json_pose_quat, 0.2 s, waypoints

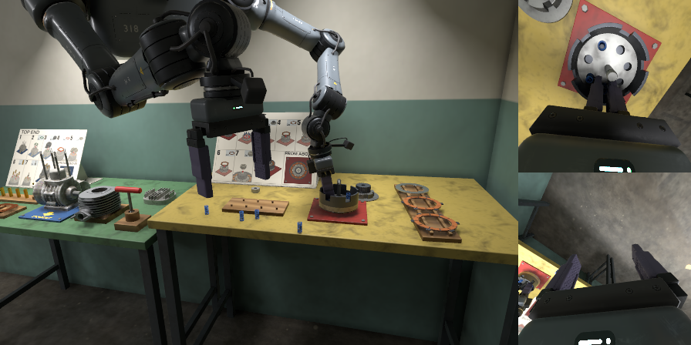R 603 -45 275, 2 3 -100, 15 -99 -3, 94. L 304 403 62, 11 17 -98, 85 -53 0, 12. Base. Camera 1041 -244 431, -84 46 -29, 49 87 -4
{"right": {"position": [0.603, -0.045, 0.275], "rotation": [0.014, -0.997, -0.075, -0.013], "gripper": 0.094}, "left": {"position": [0.304, 0.403, 0.062], "rotation": [0.049, -0.870, -0.482, -0.092], "gripper": 0.012}, "base": [0.000, 0.000, 0.000]}

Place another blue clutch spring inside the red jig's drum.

{"left": {"position": [0.304, 0.403, 0.060], "gripper": 0.000}}
